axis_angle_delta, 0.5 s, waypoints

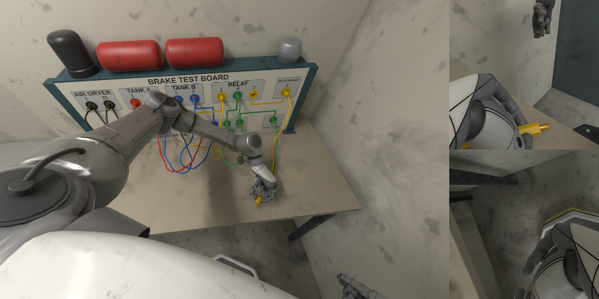R 262 -263 100, 44 87 -24, 1 -27 -96, 9, tips 17 33 122, 18 69 124, 7 47 80, -11 44 71. L 423 3 35, -52 5 -85, 10 99 0, 0, tips 18 -39 121, 19 -64 123, 7 -47 72, -11 -44 64. Base. Head 22 52. Camera 123 27 698, 57 23 -78, 37 -93 0

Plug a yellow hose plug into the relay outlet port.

right position: 0.0 0.0 0.0; rotation: -0.96 -0.24 -0.14 0.1; gripper: 0.8; thumb: 0.0 0.0 0.0; index: 0.0 0.0 0.0; middle: 0.0 0.0 -0.1; ring: 0.0 0.0 0.0
left position: 0.1 0.0 1.5; rotation: 0.30 0.91 -0.29 0.5; gripper: 0.0; thumb: 0.2 -1.9 -0.8; index: 0.4 2.0 -1.1; middle: 0.0 -0.1 -0.4; ring: 0.0 -0.2 -0.4
base: 0.0 0.0 0.0
